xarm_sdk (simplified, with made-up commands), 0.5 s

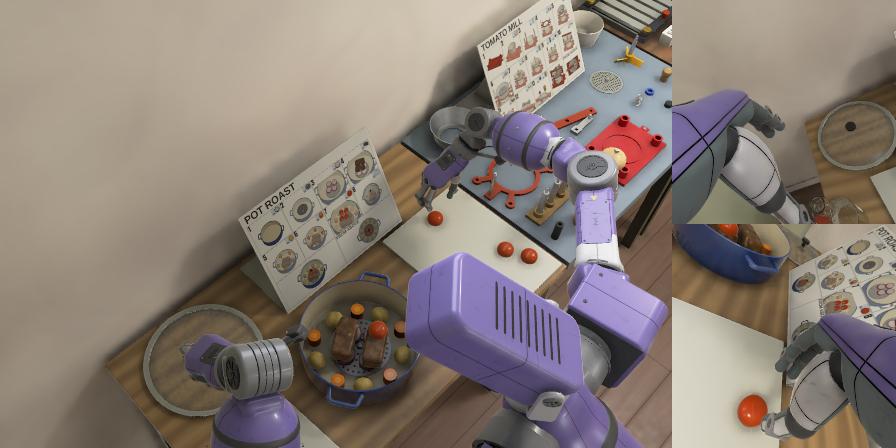R 516 -453 836, 0 0 -100, 45 89 0, 47, tips 15 15 125, 24 77 126, 6 78 126, -10 40 66. L 499 275 1167, 0 0 -100, -100 0 0, 96, tips 15 12 123, 23 -106 124, 6 -106 125, -10 -40 67. Base. Camera 86 533 2196, 35 -47 -81, -81 -59 -1
right.set_servo_cartesian([516.1, -453.0, 836.2, 179.9, -0.1, 153.2])
right.set_gripper_position(419)
right.move_thumb(14.9, 15.5, 124.5)
right.move_index(24.2, 77.5, 125.7)
right.move_middle(6.5, 78.2, 125.5)
right.move_ring(-9.7, 40.1, 65.7)
left.set_servo_cartesian([498.7, 274.6, 1167.4, -180.0, 0.0, -90.0])
left.set_gripper_position(850)
left.move_thumb(15.1, 12.3, 123.0)
left.move_index(23.2, -105.6, 124.3)
left.move_middle(5.9, -106.2, 125.3)
left.move_ring(-9.9, -39.8, 66.5)
base.move(0.0, 0.0, 0.0)

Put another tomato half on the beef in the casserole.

right.set_servo_cartesian([517.2, -451.9, 811.7, 180.0, 0.3, 153.1])
right.set_gripper_position(416)
right.move_thumb(15.0, 15.4, 124.5)
right.move_index(24.1, 77.5, 125.7)
right.move_middle(6.4, 77.6, 125.5)
right.move_ring(-9.7, 40.1, 65.8)
left.set_servo_cartesian([498.6, 274.5, 1167.4, -180.0, 0.0, -90.0])
left.move_thumb(15.1, 12.0, 123.1)
left.move_index(22.6, -105.7, 124.2)
left.move_middle(5.5, -106.2, 125.3)
left.move_ring(-9.9, -39.8, 66.4)
base.move(0.0, -0.3, 0.0)
